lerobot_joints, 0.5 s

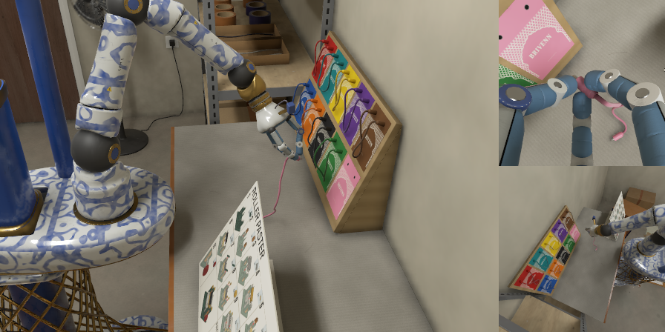R joints -61 24 -44 116 -38 30 -135, 578 61 228, 49 -40 -77, -87 -26 -42, 8, tips 0 -14 146, 14 3 147, -7 4 146. Torso joints 585. Base. Camera 326 -1026 963, 10 81 -57, 99 -13 -1
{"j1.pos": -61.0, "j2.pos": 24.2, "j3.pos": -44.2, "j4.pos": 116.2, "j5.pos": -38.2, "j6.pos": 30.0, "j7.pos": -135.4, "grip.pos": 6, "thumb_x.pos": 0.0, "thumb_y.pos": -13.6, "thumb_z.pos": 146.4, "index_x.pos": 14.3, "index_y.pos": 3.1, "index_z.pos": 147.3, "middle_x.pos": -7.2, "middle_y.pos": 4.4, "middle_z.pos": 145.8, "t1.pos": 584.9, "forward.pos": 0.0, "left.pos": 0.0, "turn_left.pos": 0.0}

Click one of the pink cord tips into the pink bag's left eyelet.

{"j1.pos": -45.8, "j2.pos": 39.2, "j3.pos": -33.3, "j4.pos": 94.8, "j5.pos": -27.0, "j6.pos": 31.7, "j7.pos": -145.4, "grip.pos": 0, "thumb_x.pos": 0.0, "thumb_y.pos": -13.6, "thumb_z.pos": 146.4, "index_x.pos": 0.3, "index_y.pos": 2.2, "index_z.pos": 141.7, "middle_x.pos": 6.6, "middle_y.pos": 3.5, "middle_z.pos": 138.7, "t1.pos": 586.2, "forward.pos": 0.0, "left.pos": -0.1, "turn_left.pos": 0.0}
